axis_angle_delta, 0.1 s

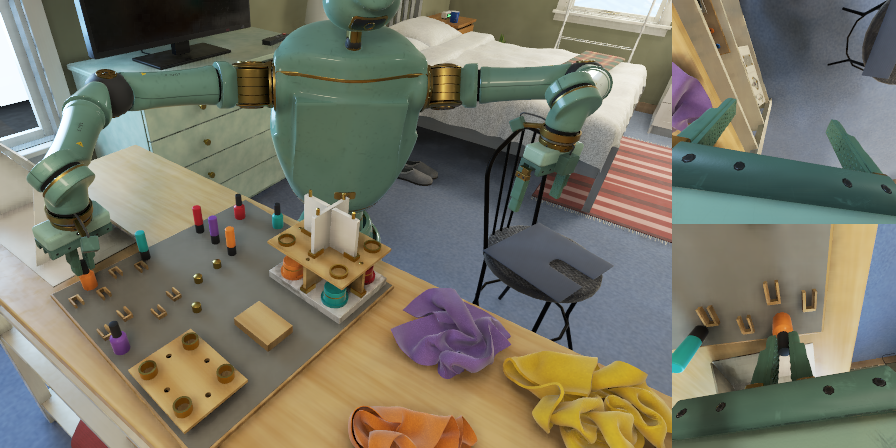R 516 -546 64, -13 -16 -98, 77 -64 1, 13. L 477 344 174, 0 0 -100, -38 92 0, 110. Camera 1190 -161 634, -81 11 -58, 10 99 5

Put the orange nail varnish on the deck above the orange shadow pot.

right position: 0.0 0.0 0.9; rotation: 0.42 0.90 -0.11 0.1; gripper: 0.0
left position: 0.0 0.0 0.0; rotation: -0.43 -0.42 0.80 0.1
